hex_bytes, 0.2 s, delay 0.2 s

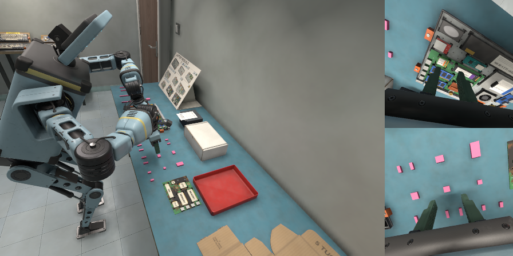R -122 636 713, 15 99 9, 43 2 -90, 51. L -224 640 968, 23 97 12, -64 6 76, 34. Base. Camera 713, 5 58 81, 100 -9 0

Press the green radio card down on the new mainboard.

8008008008008008008887F27D082B7FF7EB87EAFD800800800
